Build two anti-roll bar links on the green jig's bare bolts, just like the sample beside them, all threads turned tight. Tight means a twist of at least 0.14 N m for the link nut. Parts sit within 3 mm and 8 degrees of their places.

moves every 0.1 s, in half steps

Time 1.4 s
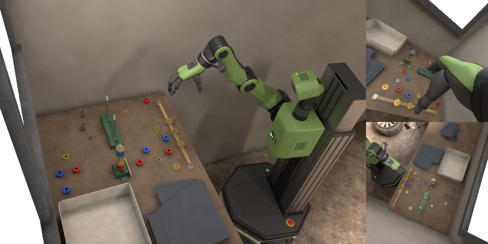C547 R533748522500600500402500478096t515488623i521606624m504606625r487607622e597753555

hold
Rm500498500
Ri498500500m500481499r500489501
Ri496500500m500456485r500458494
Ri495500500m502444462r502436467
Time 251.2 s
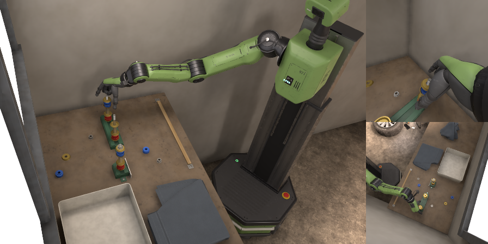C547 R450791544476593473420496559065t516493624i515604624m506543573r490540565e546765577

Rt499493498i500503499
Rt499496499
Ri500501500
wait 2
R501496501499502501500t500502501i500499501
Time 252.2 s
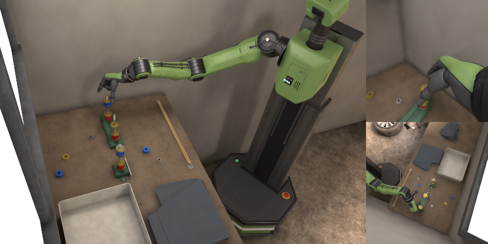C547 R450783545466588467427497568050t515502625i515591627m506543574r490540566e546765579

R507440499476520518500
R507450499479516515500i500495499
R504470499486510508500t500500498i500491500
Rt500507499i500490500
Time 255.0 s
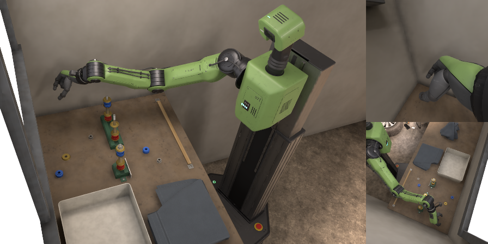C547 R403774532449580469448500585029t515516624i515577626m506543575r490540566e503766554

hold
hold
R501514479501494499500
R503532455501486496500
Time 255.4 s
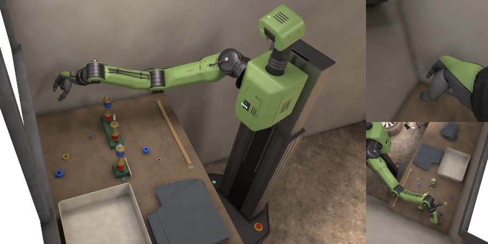C547 R403776529450580467445500584029t515516624i515577626m506543575r490540566e503766554

R504550431501478496500
R506558418501474496500
R509564410501472496500
R510564408500472494500
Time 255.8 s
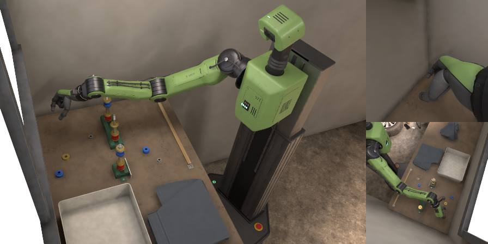C547 R405788512460582460431501572029t515516624i515577626m506543575r490540566e506771546

R510566405500472494500
R510564405499474496500
R513564405499474496500
R514564407499474496500
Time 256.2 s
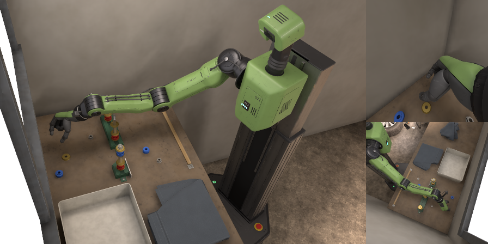C547 R408802493471584453419504558029t515516624i515577626m506543575r490540566e508774535

R516566408499476499500
R517566410497476500500
R516562419497478506500
R514556432496480510500
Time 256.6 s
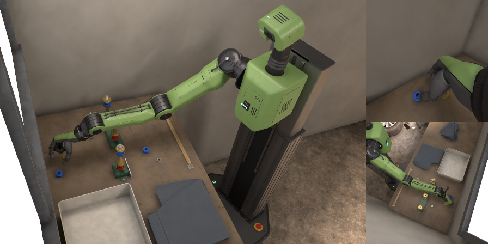C547 R412815475478582447410504543029t515516624i515577626m506543575r490540566e511775525

R513544453494484511500
R510526470496490510500
R504512487
hold
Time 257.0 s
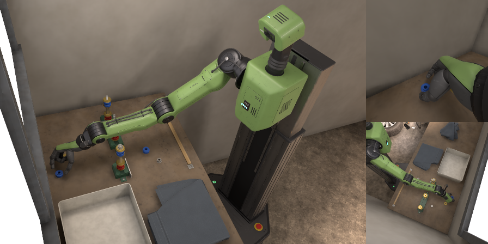C547 R413820470477580444407500537029t515516624i515577626m506543575r490540566e513777522

hold
hold
R501514499500500500500
R500530497500498500500
R500534497
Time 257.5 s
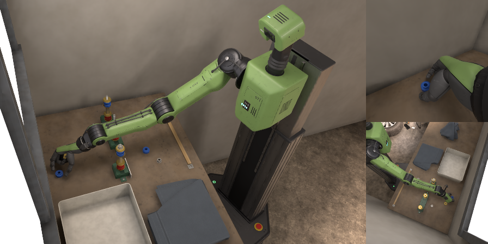C547 R413824469478580444407500536029t515516624i515577626m506543575r490540566e513777521

R499524499
hold
R501502501500500500500
hold
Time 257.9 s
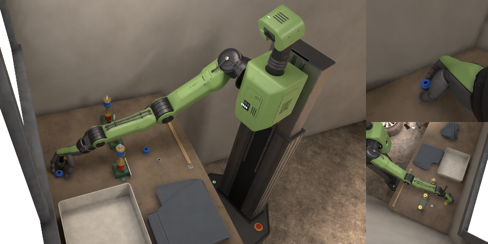C547 R413826469478580444407500536029t515516624i515577626m506543575r490540566e512776520

hold
hold
hold
R500500500
R499500501
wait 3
Rt500509500i500491500
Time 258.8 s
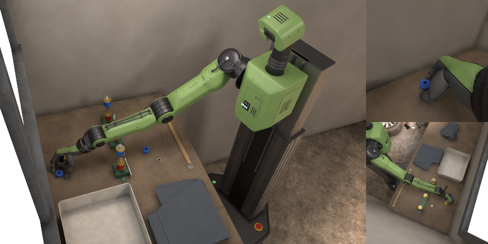C547 R413826470478580444407500536029t515516624i515577626m506543575r490540566e512776520

Rt500512500i500488500
Rt500512500i500487500
Rt500504500i500494500
Ri500497499
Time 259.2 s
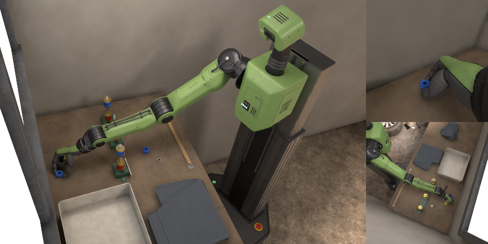C547 R413826469478580444407500536015t515525625i515567626m506543574r490540566e512776520

Rt501505498i501493498m500500498r500500498
Rt501511497i501489497m500500497r500500497
Rt501512497m500500497
R500496500t501513497i502488497m500500497r500500497
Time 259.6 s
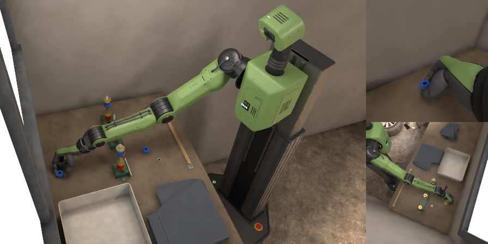C547 R413826470478580444407500536014t515526624i515566625m506543572r490540564e512776520

R501492501m500500497r500500497
R501478501500502500500i502488497m500500497
R500458500m500500497r500500497
R500456500500502500500
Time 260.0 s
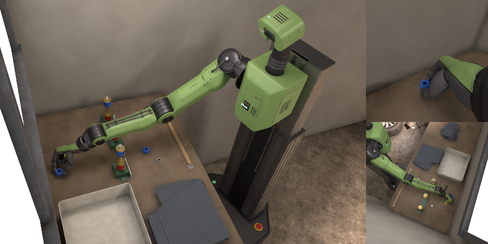C547 R413821470478580444407500537014t515526624i516566626m506543568r490540561e513777522

R501474499t501512497m500500497r500501497
hold
R500500500m500500497r500501498
hold
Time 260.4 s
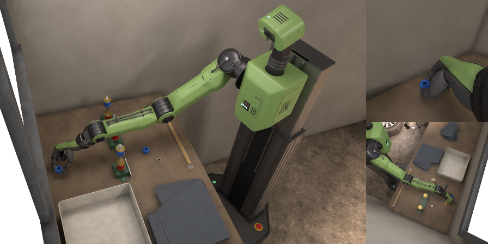C547 R413818470477580444407500538014t515526624i516566626m507544565r490541558e513777522

R500496500m500501498r500501498
R500482500e500482500
R500464500e500464500
R500450500e500454500
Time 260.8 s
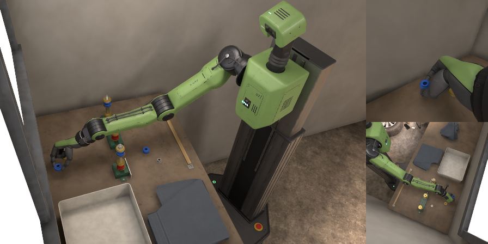C547 R413813470477580444407500538014t515526624i515566626m507544564r490542556e513774522

R503448500e501456501
R500452500e500456500
R500466500e500456500
R500484500
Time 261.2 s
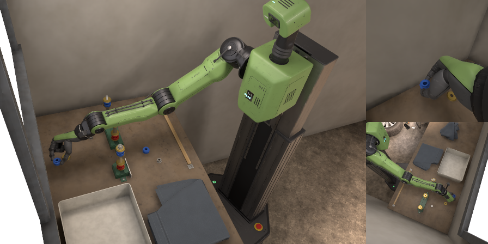C547 R413805470477580444407500538014t515526624i515566626m507544564r490542556e513764522

hold
hold
hold
hold
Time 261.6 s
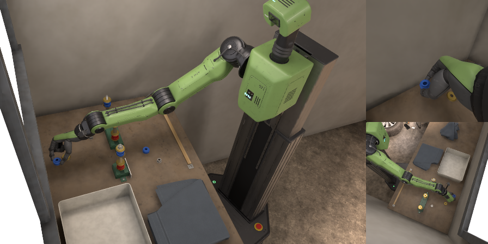C547 R413805470477580444407500538014t515526624i515566626m507544564r490542556e513764522

R508492509500502500500
R518484521500504500500
R530476535500506500500
R539470543500508500500
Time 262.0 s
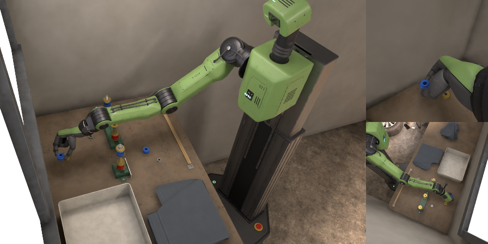C547 R417801475475580445409500541014t515526624i515566626m507544564r490542556e516768527

R549464550500510500500
R556460554499512499500
R563456558499514499500
R568452562500516500500
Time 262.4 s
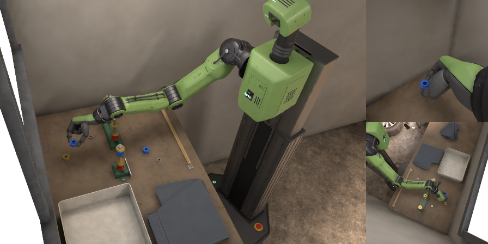C547 R429792487470580447413500549014t515526624i515566626m507544564r490542556e522775541

R571452565500516500500
R572452564500518500500
R575452564500518500500
R575454564499520501500
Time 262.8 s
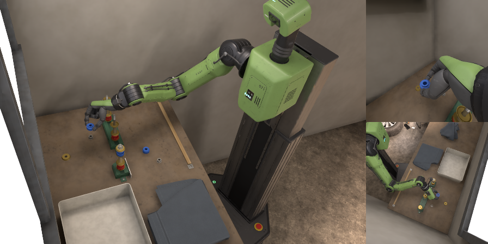C547 R444782501463579452420499560014t515526624i515566626m507544564r490542556e527777557

R576460565500520503500
R576468562501520501500
R571482557500518500500
R559498548500516497500
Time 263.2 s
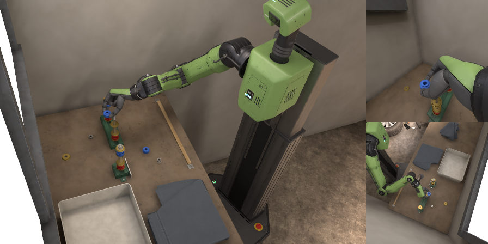C547 R458777514456578457429499570014t515526624i515566626m507544564r490542556e530773573

R544510535501512496500
R527512521501508496500
R513508510
hold
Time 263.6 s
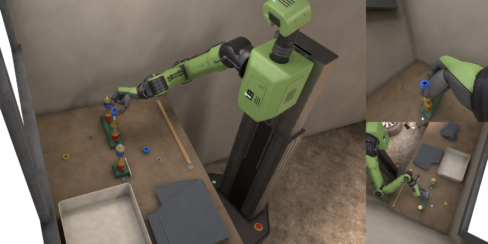C547 R463778518455580459432499573014t515526624i515566626m507544564r490542556e532771579

hold
hold
R497506500
R497512500500496500500
R497516500
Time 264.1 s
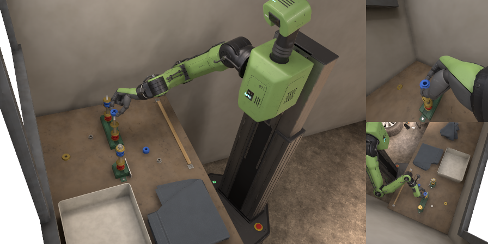C547 R463780518456580459431499572014t515526624i515566626m507544564r490542556e533771580

R499516501500496500500
R499522499500494500500
R500532500500490500500
R500546500500486500500
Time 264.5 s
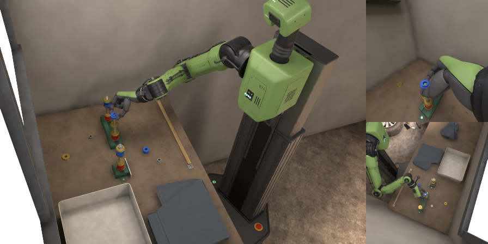C547 R463786518458580457427499569014t515526624i515566626m507544564r490542556e535771583

R499556501500484500500
R499552501500486500500
R499540501500488500500
R500520500
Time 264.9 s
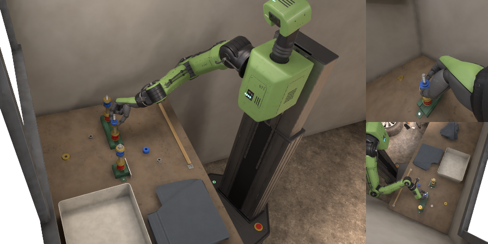C547 R463795518462580453421499562014t515526624i515566626m507544564r490542556e540771587

R500508500
hold
hold
Rt500508499i501491498r500501500
Rt500503499i500497499
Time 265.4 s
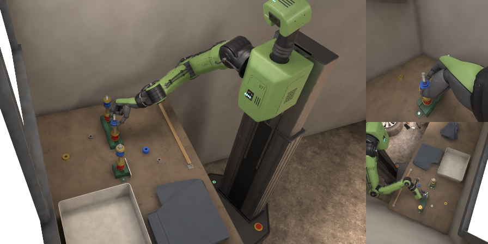C547 R463796518462580453421499561014t515526624i515566626m507544564r490542556e540771587

R500498500t500499500i500501500r500499500
R503500503t500498500i500502500r500499500
R511506514507500499500t500497500i500503500
R524516527514498494500t500496500i500504500
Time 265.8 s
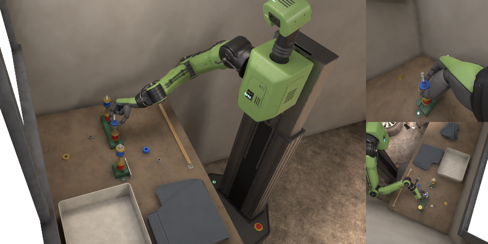C547 R463796519463581454421498561018t515523624i515568626m507544564r490542556e540770589

R535524527517496492500t500492500i500509500m500499505r500499504
R542530517516490490500t500494500m500499507r500499506
R551536500513482490500m500499507r500500507
R559538486510472490500m500500506r500499506
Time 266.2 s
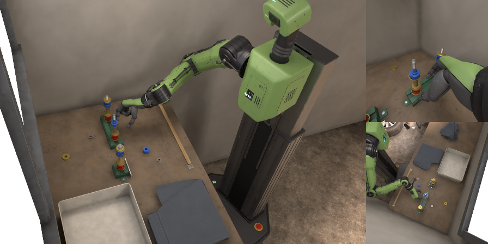C547 R472802523471587461417497555028t515517624i515577626m507543570r490541561e544769593

R562540472506466492500
R562538463503464494500m500500503r500499503
R564540459499464496500
R564542456497464497500
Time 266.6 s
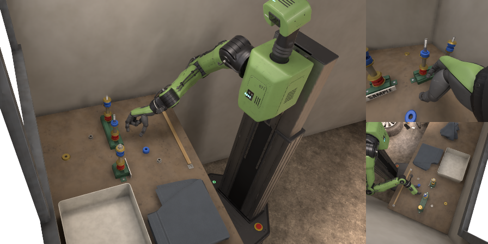C547 R485810517484589458406499533029t515516624i515577626m507543574r490540566e554773593

R561542459496466499500
R554540463497472500500
R540532475497480500500
R526524483497488500500
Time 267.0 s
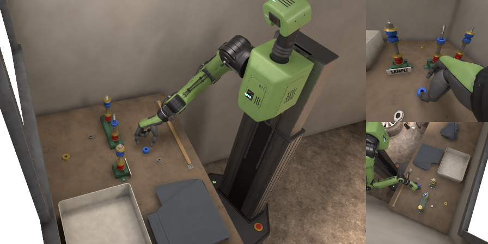C547 R496818510493589454401500514029t515516624i515577626m507543574r490540566e566778590

R513514493
R506506497
hold
hold
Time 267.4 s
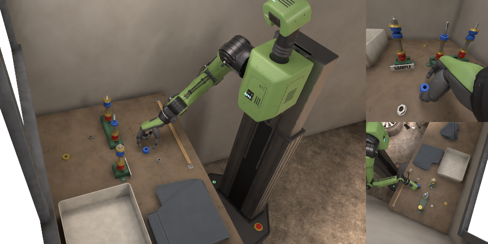C547 R498820509494588453401500511029t515516624i515577626m507543574r490540566e568778590

R500514500500498500500
R499528499
R500532500500496500500
R501524499
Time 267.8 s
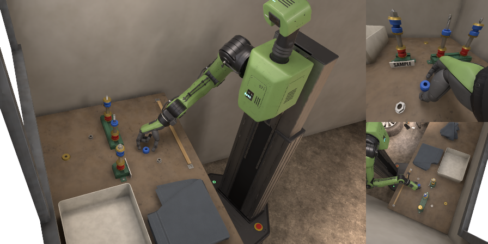C547 R498825508495588453400500509029t515516624i515577626m507543574r490540566e570780588

R501514499
hold
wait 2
Rt501509500i500491500
Rt501512500i500488500
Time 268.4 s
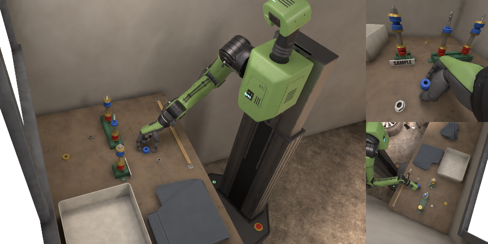C547 R498826508496588453400500509027t515517624i515576626m507543574r490540566e570780588

Rt500512500i500487500
Rt500509500i500494500
Rt500500499i500497499
Rt500504498i501493497m500500499r500500499
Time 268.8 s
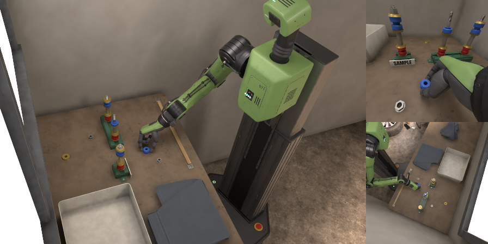C547 R498826508495588453400500509015t515526625i515568626m507543574r490540566e570780588

R500500500t501508497i502488496m500500497r500500497
Rt501511497
R500496500t501512498m500500497r500500497
R500494500m500500497r500500497
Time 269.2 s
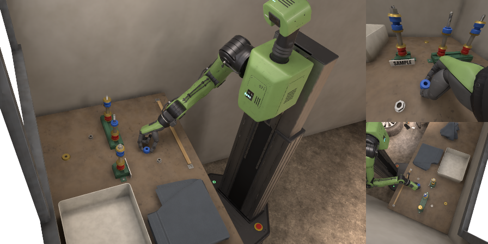C547 R498826508495588453400500509014t515525624i516565625m507543571r490540563e570780588

R494482503500504500500m500500497
R484464501501510499500m500500497r500500497
R472442503501516499500
R462424504503522500500t501511497m500500497r500501497
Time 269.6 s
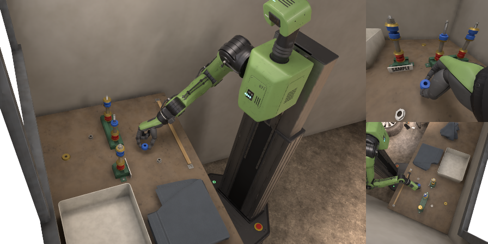C547 R495819509493588454401500516014t515525624i516566625m507543568r490540560e566779589

R456414507501528501500
R455408508500532503500
R455404508500534503500i501490498m500501497r500501498
R455404511501534504500
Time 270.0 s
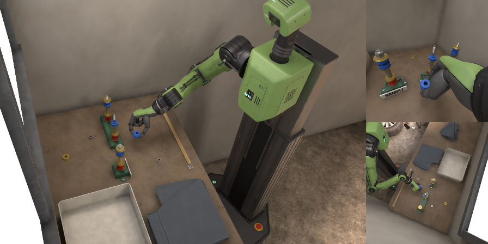C547 R485800510482588457407499537014t516525624i516566625m507544565r490541557e552778586

R453406515500534506500
R452410517499534507500m500501499r500502499
R449422520499534504500
R446442520499532501500
